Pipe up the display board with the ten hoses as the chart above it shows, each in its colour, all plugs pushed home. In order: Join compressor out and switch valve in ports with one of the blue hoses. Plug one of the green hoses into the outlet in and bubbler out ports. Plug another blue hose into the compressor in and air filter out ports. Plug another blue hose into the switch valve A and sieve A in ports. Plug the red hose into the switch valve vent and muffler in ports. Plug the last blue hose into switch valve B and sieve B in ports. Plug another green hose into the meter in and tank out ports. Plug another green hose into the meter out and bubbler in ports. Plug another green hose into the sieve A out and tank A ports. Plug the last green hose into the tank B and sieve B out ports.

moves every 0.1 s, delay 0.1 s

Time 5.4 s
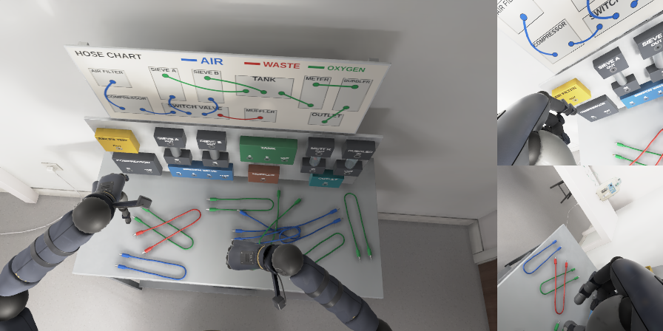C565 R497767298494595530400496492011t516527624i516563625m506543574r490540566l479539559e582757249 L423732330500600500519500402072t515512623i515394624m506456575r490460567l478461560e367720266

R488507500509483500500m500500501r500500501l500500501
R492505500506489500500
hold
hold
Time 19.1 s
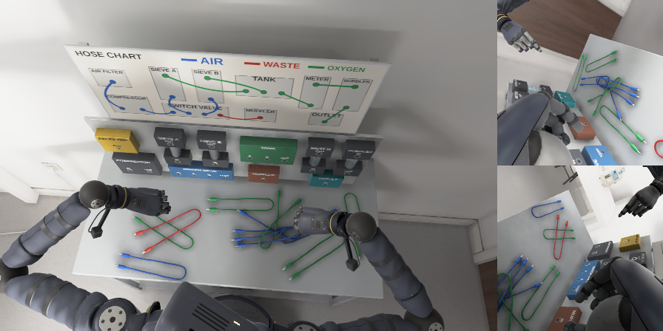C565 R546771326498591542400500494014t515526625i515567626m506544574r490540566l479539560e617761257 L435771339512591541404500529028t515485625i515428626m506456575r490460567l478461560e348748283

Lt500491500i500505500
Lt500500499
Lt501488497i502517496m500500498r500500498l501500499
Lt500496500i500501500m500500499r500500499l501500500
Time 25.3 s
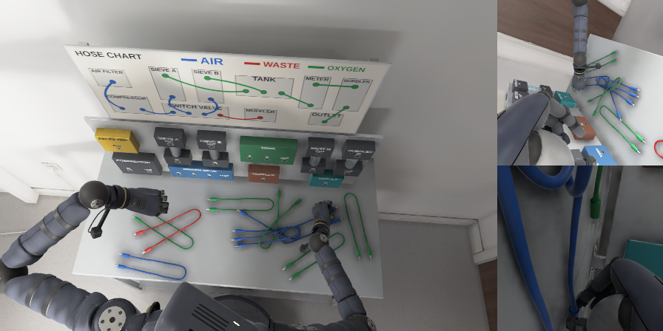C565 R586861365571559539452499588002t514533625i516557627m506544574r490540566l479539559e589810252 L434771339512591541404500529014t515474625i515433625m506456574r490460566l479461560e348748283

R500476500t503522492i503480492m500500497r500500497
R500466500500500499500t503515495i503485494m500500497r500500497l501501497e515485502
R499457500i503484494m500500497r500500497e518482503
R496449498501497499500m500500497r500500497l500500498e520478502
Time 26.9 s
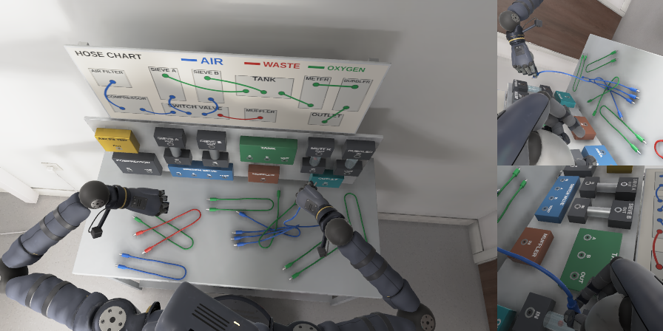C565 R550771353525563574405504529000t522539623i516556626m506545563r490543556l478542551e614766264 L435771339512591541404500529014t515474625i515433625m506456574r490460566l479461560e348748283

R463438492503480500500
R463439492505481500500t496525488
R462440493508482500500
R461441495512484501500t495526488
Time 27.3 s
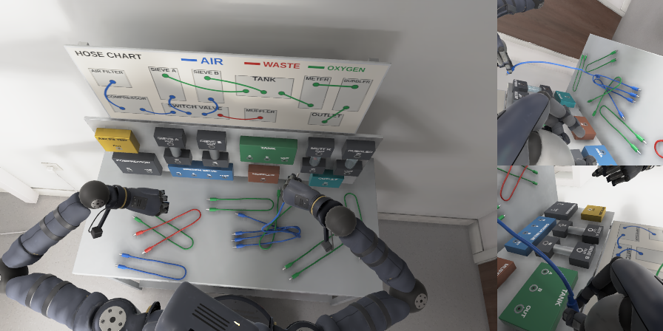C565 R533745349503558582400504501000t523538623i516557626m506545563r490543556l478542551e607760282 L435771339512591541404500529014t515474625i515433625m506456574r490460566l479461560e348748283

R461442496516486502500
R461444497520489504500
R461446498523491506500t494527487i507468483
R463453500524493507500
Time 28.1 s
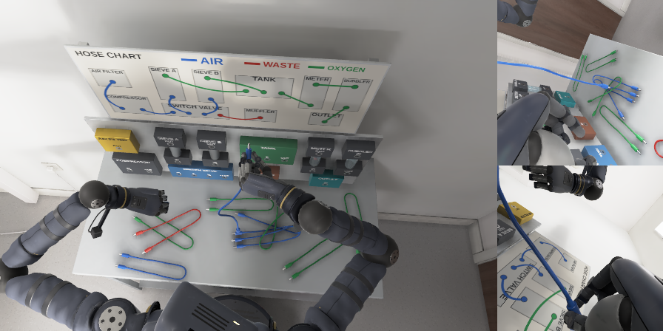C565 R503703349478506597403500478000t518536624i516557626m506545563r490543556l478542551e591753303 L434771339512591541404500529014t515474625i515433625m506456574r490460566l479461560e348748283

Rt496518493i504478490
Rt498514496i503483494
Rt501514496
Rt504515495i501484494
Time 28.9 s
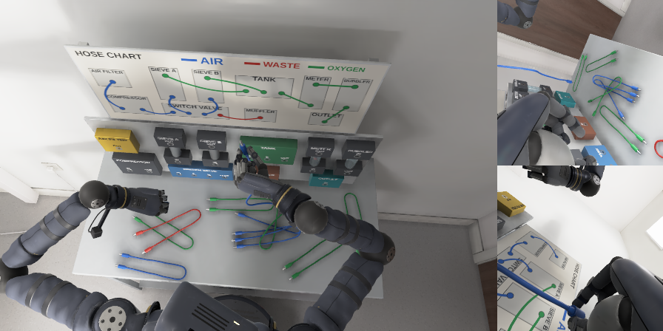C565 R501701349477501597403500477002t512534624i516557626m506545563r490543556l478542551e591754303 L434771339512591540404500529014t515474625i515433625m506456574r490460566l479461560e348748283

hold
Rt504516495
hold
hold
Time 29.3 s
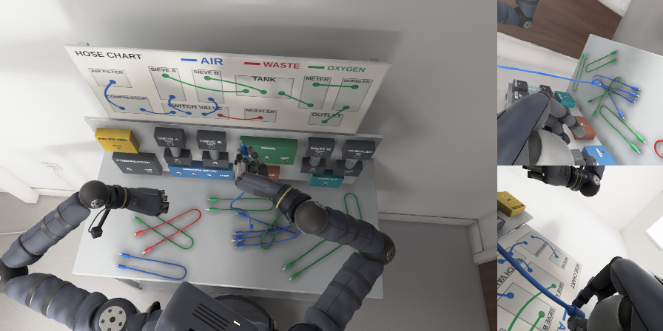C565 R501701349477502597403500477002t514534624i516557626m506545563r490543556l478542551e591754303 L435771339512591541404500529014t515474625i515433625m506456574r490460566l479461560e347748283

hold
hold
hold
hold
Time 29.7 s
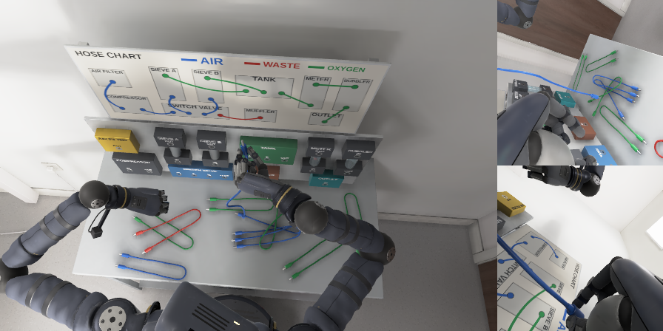C565 R502701349477502597403500477002t515534624i516557626m506545563r490543556l478542551e591754303 L435771339512591541404500529014t515474625i515433625m506456574r490460566l479461560e347748283

hold
hold
hold
hold
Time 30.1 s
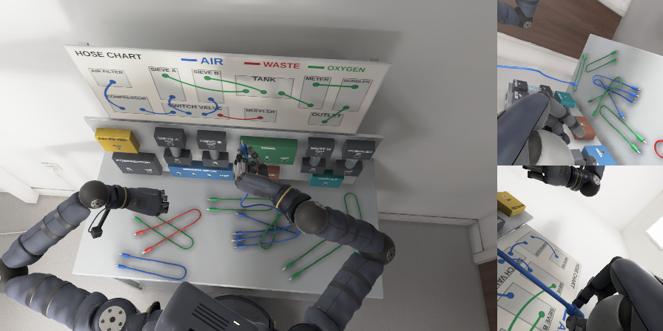C565 R501701349477502597403500477002t515534624i516557626m506545563r490543556l478542551e591754303 L435771339512591541404500529014t515474625i515433625m506456574r490460566l479461560e347748283

hold
hold
hold
hold
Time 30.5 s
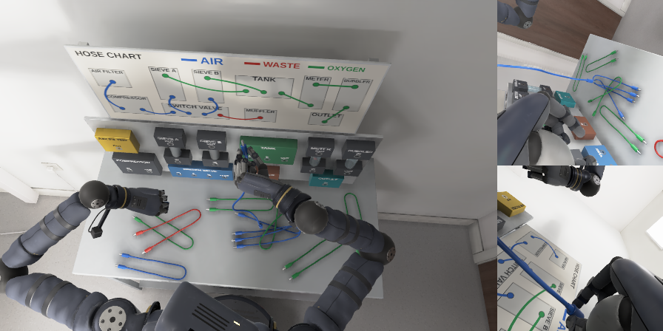C565 R501701349477502597403500477002t515534624i516557626m506545563r490543556l478542551e591754303 L435771339512591541404500529014t515474625i515433625m506456574r490460566l479461560e348748283

hold
hold
hold
hold
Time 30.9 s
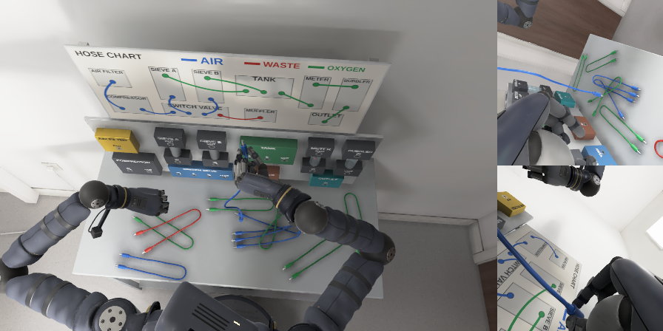C565 R501701349477502597403500477002t515534624i516557626m506545563r490543556l478542551e591754303 L435771339512591541404500529014t515474625i515433625m506456574r490460566l479461560e348748283

hold
hold
hold
hold
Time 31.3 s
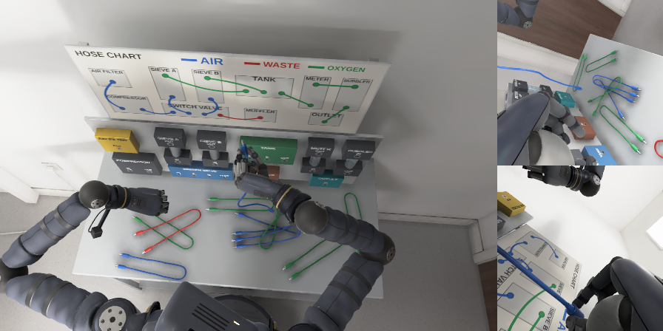C565 R501701349477502597403500477002t515534624i516557626m506545563r490543556l478542551e591754303 L435771339512591541404500529014t515474625i515433625m506456574r490460566l479461560e348748283

hold
hold
hold
hold
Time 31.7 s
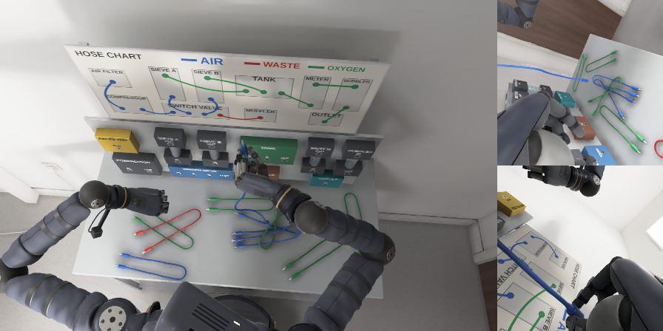C565 R501701349477502597403500477002t515534624i516557626m506545563r490543556l478542551e591754303 L435771339512591541404500529014t515474625i515433625m506456574r490460566l479461560e348748283

hold
hold
hold
hold
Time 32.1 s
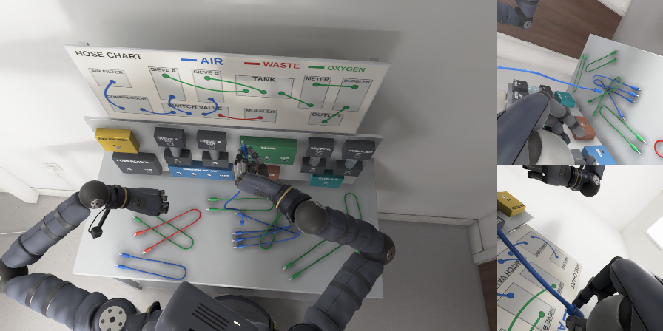C565 R501701349477502597403500477002t515534624i516557626m506545563r490543556l478542551e591754303 L435771339512591541404500529014t515474625i515433625m506456574r490460566l479461560e348748283

hold
hold
hold
hold
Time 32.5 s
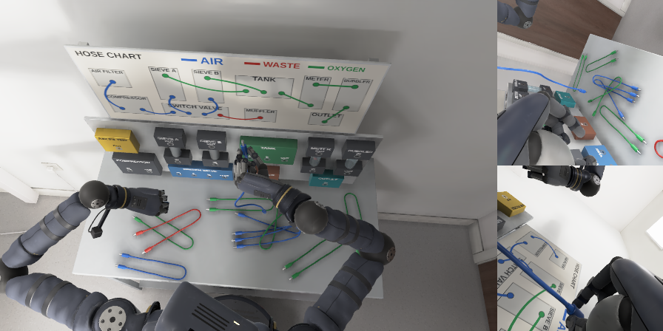C565 R501701349477502597403500477002t515534624i516557626m506545563r490543556l478542551e591754303 L435771339512591541404500529014t515474625i515433625m506456574r490460566l479461560e347748283

hold
hold
hold
hold
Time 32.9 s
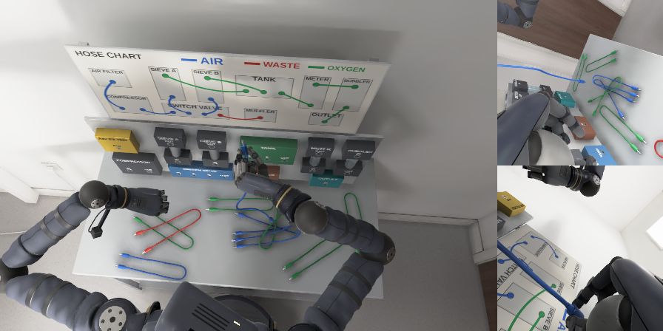C565 R501701349477502597403500477002t515534624i516557626m506545563r490543556l478542551e591754303 L435771339512591541404500529014t515474625i515433625m506456574r490460566l479461560e348748283

hold
hold
hold
hold
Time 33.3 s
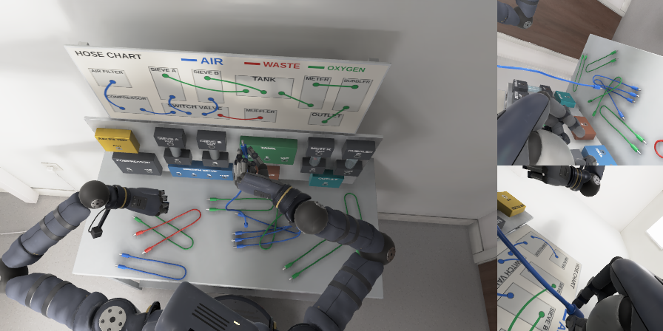C565 R501701349477502597403500477002t515534624i516557626m506545563r490543556l478542551e591754303 L435771339512591541404500529014t515474625i515433625m506456574r490460566l479461560e347748283

hold
hold
hold
hold
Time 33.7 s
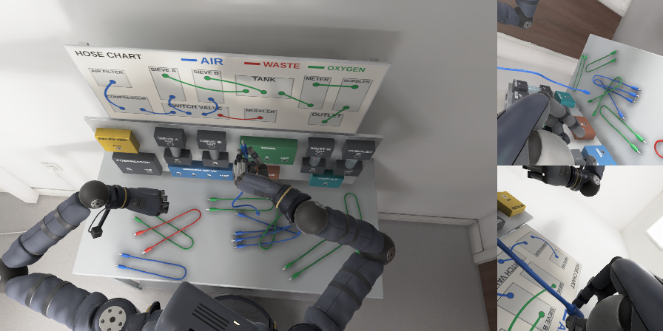C565 R501701349477502597403500477002t515534624i516557626m506545563r490543556l478542551e591754303 L435771339512591541404500529014t515474625i515433625m506456574r490460566l479461560e347748283

hold
Ri502485494
hold
hold
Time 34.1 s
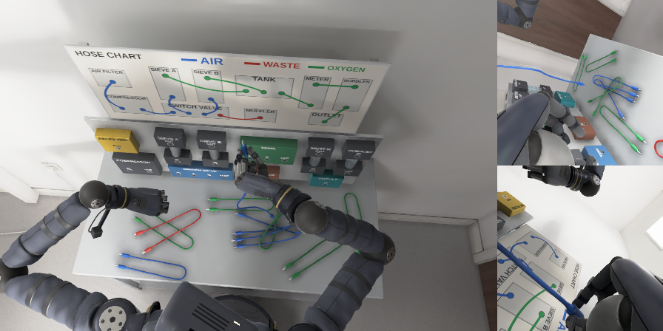C565 R501701349477502597403500477002t515534624i516557626m506545563r490543556l478542551e591754303 L435771339512591541404500529014t515474625i515433625m506456574r490460566l479461560e348748283

hold
hold
hold
hold
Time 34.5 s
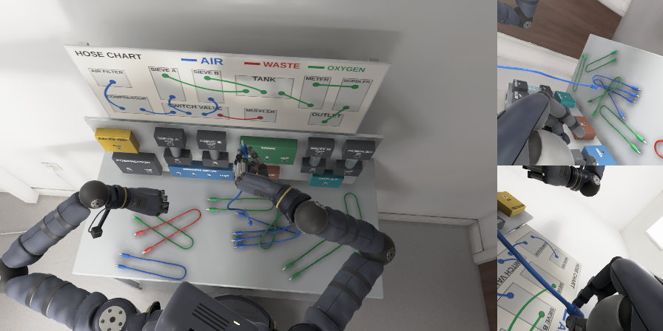C565 R501701349477502597403500477002t515534624i516557626m506545563r490543556l478542551e591754303 L435771339512591541404500529014t515474625i515433625m506456574r490460566l479461560e348748283

hold
hold
hold
hold
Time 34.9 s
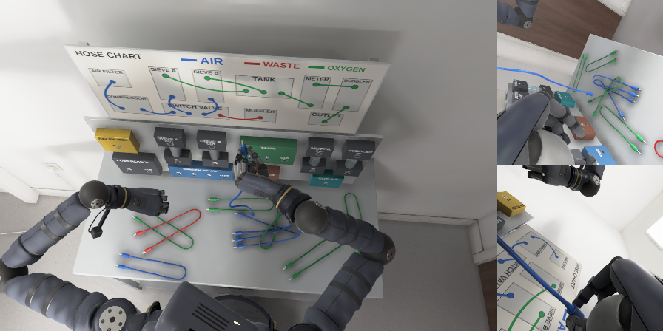C565 R501701349477502597403500477002t515534624i516557626m506545563r490543556l478542551e591754303 L435771339512591541404500529014t515474625i515433625m506456574r490460566l479461560e348748283

hold
hold
hold
hold
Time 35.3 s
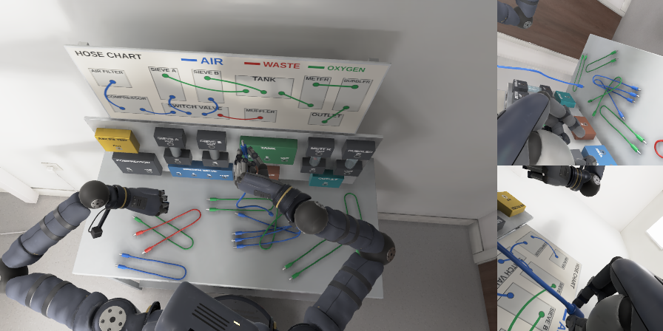C565 R501701349477502597403500477002t515534624i516557626m506545563r490543556l478542551e591754303 L435771339512591541404500529014t515474625i515433625m506456574r490460566l479461560e348748283

hold
hold
hold
hold
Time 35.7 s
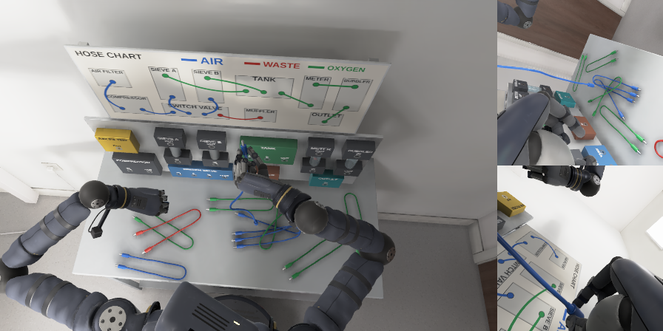C565 R501701349477502597403500477002t515534624i516557626m506545563r490543556l478542551e591754303 L435771339512591541404500529014t515474625i515433625m506456574r490460566l479461560e347748283

hold
hold
hold
hold
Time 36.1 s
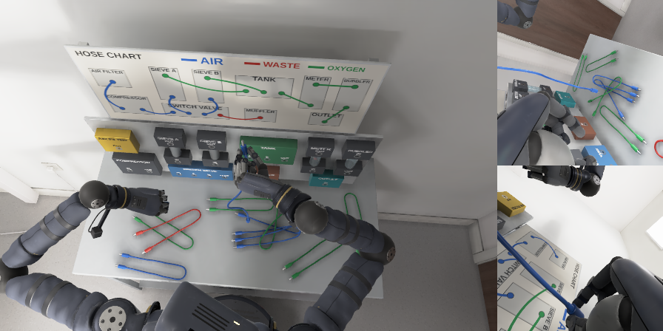C565 R501701349477502597403500477002t515534624i516557626m506545563r490543556l478542551e591754303 L435771339512591541404500529014t515474625i515433625m506456574r490460566l479461560e347748283

hold
hold
hold
hold
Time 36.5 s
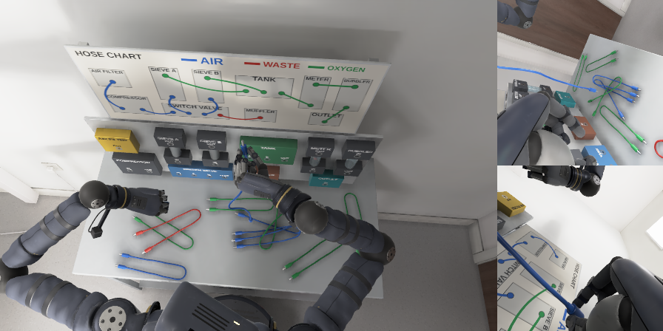C565 R501701349477502597403500477002t515534624i516557626m506545563r490543556l478542551e591754303 L435771339512591541404500529014t515474625i515433625m506456574r490460566l479461560e347748283

hold
hold
hold
hold
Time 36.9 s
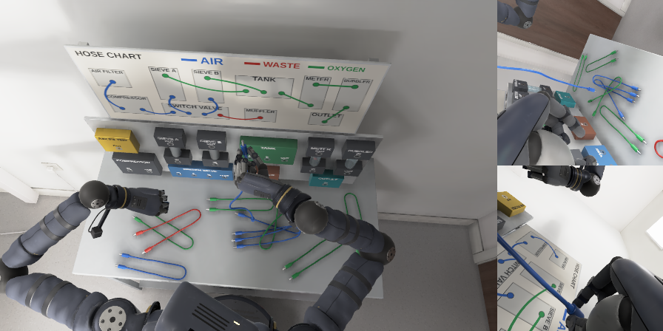C565 R501701349477502597403500477002t515534624i516557626m506545563r490543556l478542551e591754303 L435771339512591541404500529014t515474625i515433625m506456574r490460566l479461560e348748283

hold
hold
hold
hold
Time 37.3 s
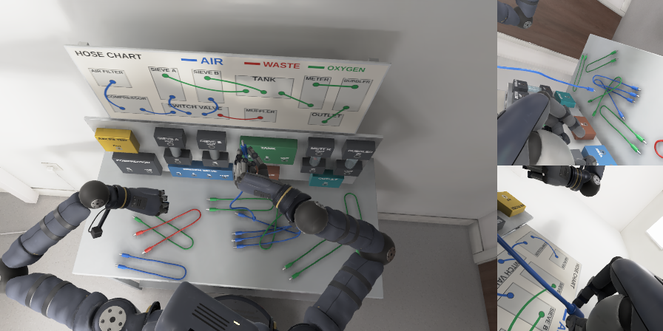C565 R501701349477502597403500477002t515534624i516557626m506545563r490543556l478542551e591754303 L435771339512591541404500529014t515474625i515433625m506456574r490460566l479461560e348748283

hold
hold
hold
hold
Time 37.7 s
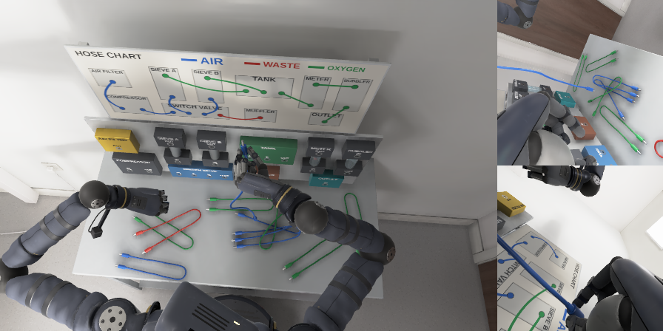C565 R501701349477502597403500477002t515534624i516557626m506545563r490543556l478542551e591754303 L435771339512591541404500529014t515474625i515433625m506456574r490460566l479461560e347748283

hold
hold
hold
hold
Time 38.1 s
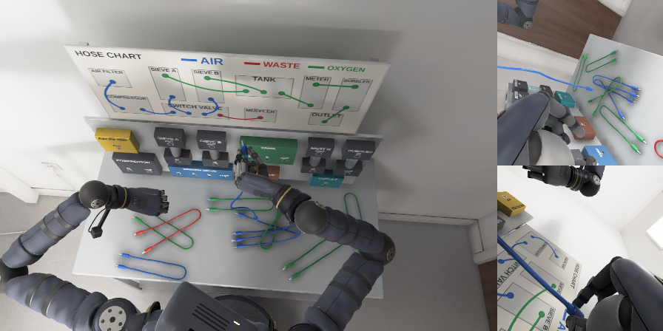C565 R501701349477502597403500477002t515534624i516557626m506545563r490543556l478542551e591754303 L435771339512591541404500529014t515474625i515433625m506456574r490460566l479461560e348748283

hold
hold
hold
hold
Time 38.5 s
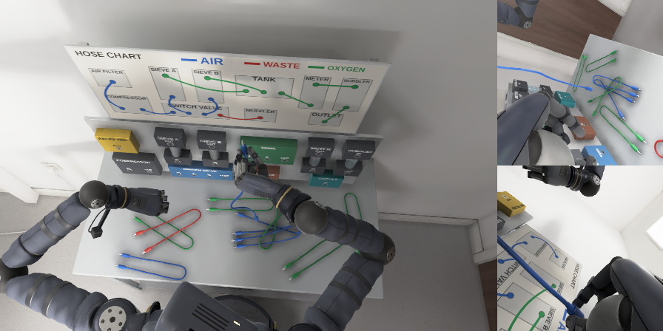C565 R501701349477502597403500477002t515534624i516557626m506545563r490543556l478542551e591754303 L435771339512591541404500529014t515474625i515433625m506456574r490460566l479461560e348748283

hold
hold
hold
hold
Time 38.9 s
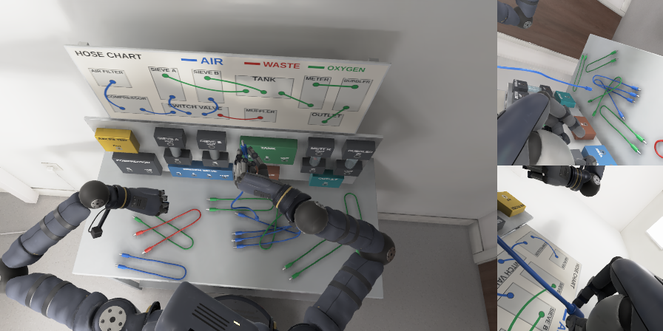C565 R501701349477502597403500477002t515534624i516557626m506545563r490543556l478542551e591754303 L435771339512591541404500529014t515474625i515433625m506456574r490460566l479461560e347748283

hold
hold
B500500505
Rt501517494i503485495 B500500519
B500500537
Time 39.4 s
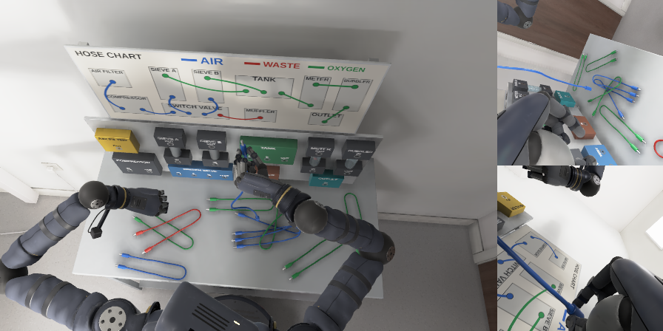C565 R500701349475501597403500475002t515534624i516557626m506545563r490543556l478542551e589754306 L433771338511591541404500527014t515474625i515433625m506456574r490460566l479461560e346748280

R497499500 L497500499 B500500553
B500500562
R496500499 B500500564
B500500560
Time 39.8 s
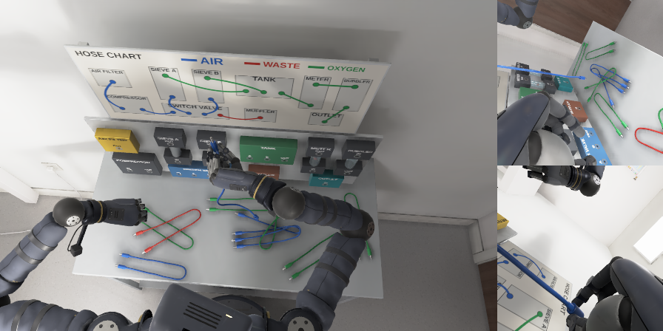C565 R477701351458502591409500458002t515535624i517558627m506545563r490543556l478542551e574754324 L414771328504591542401500510014t515474625i515433625m506456574r490460566l479461560e340748257

R502500499 B500500550
B500500535
B500500517
R503500501 L502500501
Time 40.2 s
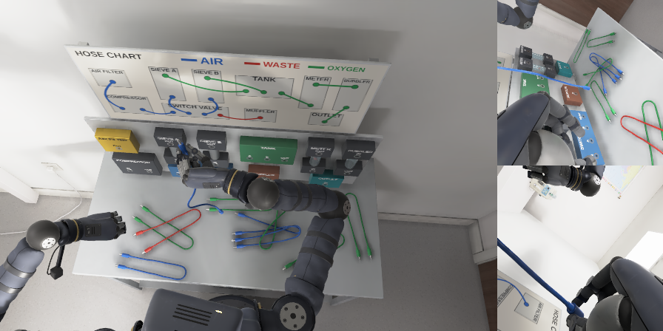C565 R464701350449502586414500449002t515535624i517558627m506545563r490543556l478542551e563754334 L403771320500591542400500499014t515474625i515433625m506456574r490460566l479461560e338748241

hold
hold
hold
Rt502515495
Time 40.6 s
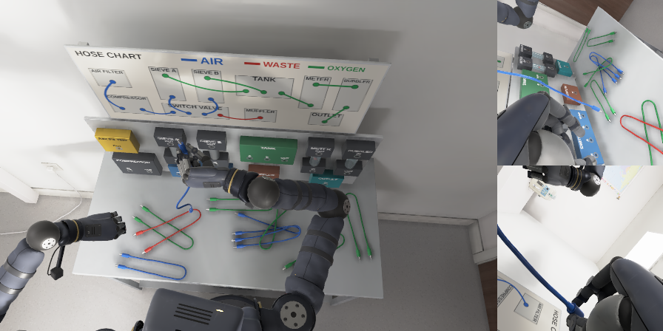C565 R465702350449501586414500449002t515535624i517558627m506545563r490543556l478542551e564754334 L404771321499591542400500499014t515474625i515433625m506456574r490460566l479461560e338748241

hold
hold
hold
hold
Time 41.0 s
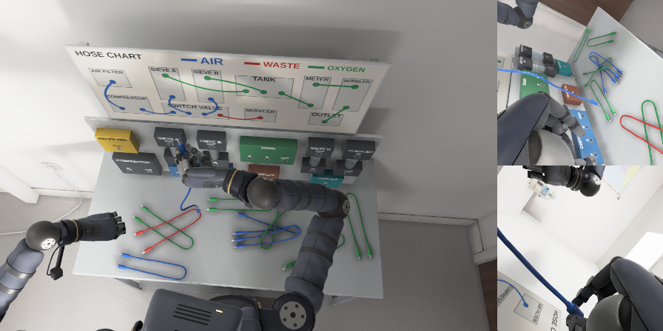C565 R465701350449502586414500449002t516535624i517558627m506545563r490543556l478542551e564754333 L404771321499591542400500499014t515474625i515433625m506456574r490460566l479461560e338748241

hold
hold
hold
hold
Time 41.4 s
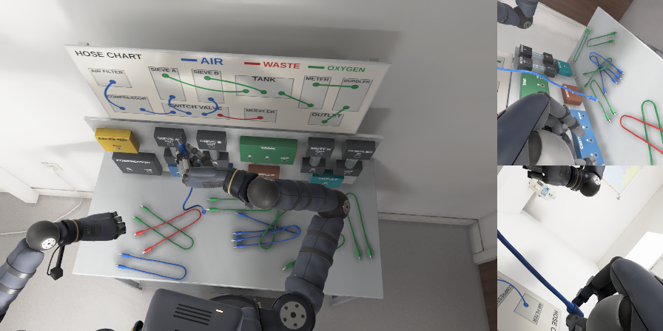C565 R465701350449502586414500449002t516535624i517558627m506545563r490543556l478542551e564754333 L404771321499591542400500499014t515474625i515433625m506456574r490460566l479461560e338748241

hold
hold
hold
hold
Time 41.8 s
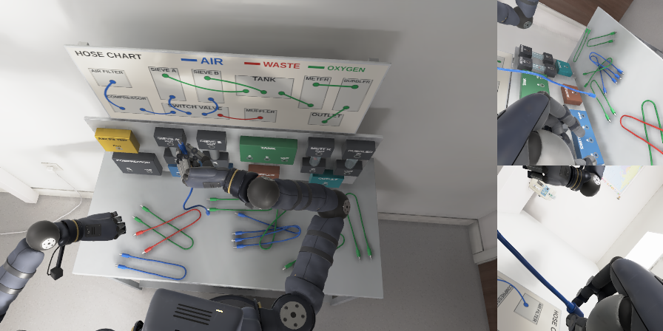C565 R465701350449502586414500449002t516535624i517558627m506545563r490543556l478542551e564754333 L404771321499591542400500499014t515474625i515433625m506456574r490460566l479461560e338748241

hold
hold
hold
hold
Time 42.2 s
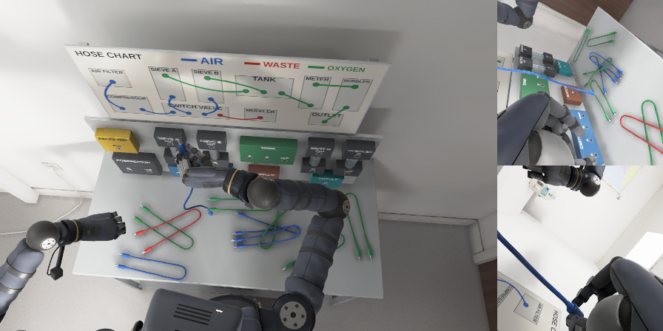C565 R465701350449502586414500449002t516535624i517559627m506545563r490543556l478542551e564754333 L404771321499591542400500499014t515474625i515433625m506456574r490460566l479461560e338748241

hold
hold
hold
hold
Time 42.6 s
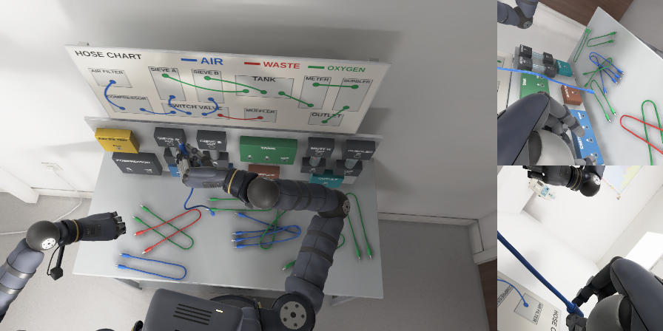C565 R465701350449502586414500449002t516535624i517559627m506545563r490543556l478542551e564754333 L404771321499591542400500499014t515474625i515433625m506456574r490460566l479461560e338748241

hold
hold
hold
hold
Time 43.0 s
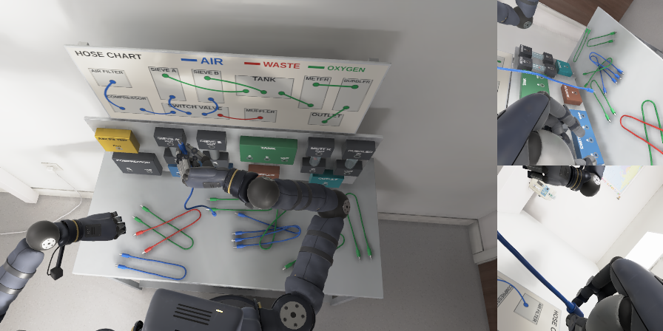C565 R465701350449502586414500449002t516535624i517559627m506545563r490543556l478542551e564754333 L404771321499591542400500499014t515474625i515433625m506456574r490460566l479461560e338748241

hold
hold
hold
hold
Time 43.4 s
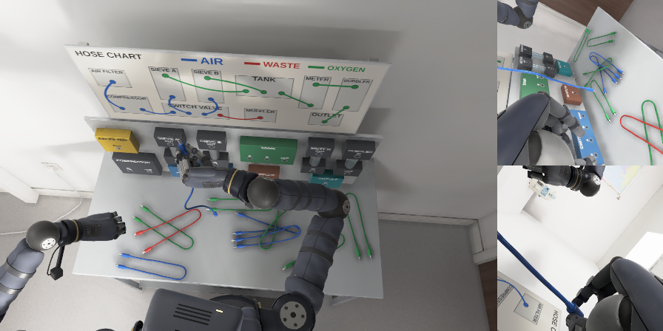C565 R465701350449502586414500449002t516535624i517559627m506545563r490543556l478542551e564754333 L404771321499591542400500499014t515474625i515433625m506456574r490460566l479461560e338748241

hold
Rt503514495i502483493
hold
hold
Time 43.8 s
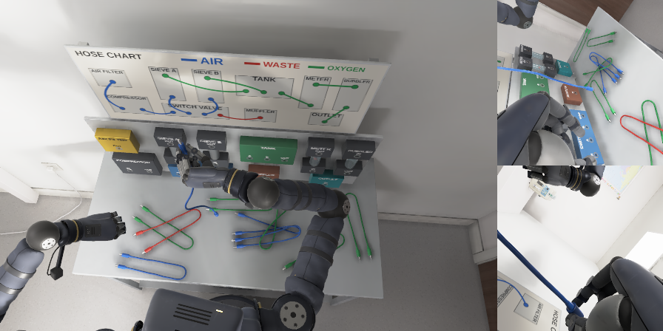C565 R465701350449502586414500449002t517535624i517558626m506545563r490543556l478542551e564754333 L404771321499591542400500499014t515474625i515433625m506456574r490460566l479461560e338748241

hold
Rt500516495i502484495
hold
hold
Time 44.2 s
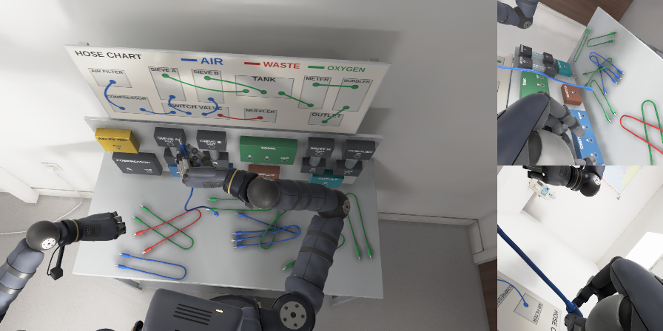C565 R465701350449502586414500449002t517535624i517558627m506545563r490543556l478542551e564754333 L404771321499591542400500499014t515474625i515433625m506456574r490460566l479461560e338748241

hold
hold
hold
hold
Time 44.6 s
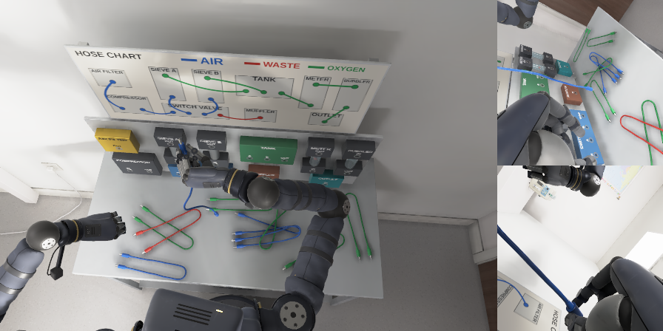C565 R465701350449502586414500449002t517535624i517558627m506545563r490543556l478542551e564754333 L404771321499591542400500499014t515474625i515433625m506456574r490460566l479461560e338748241

hold
hold
hold
Rt500514495i502483493
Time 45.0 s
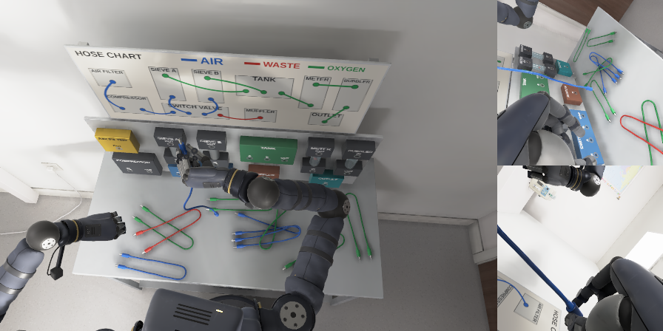C565 R465701350449502586414500449002t517535624i517558627m506545563r490543556l478542551e564754333 L404771321499591542400500499014t515474625i515433625m506456574r490460566l479461560e338748241

hold
hold
hold
hold
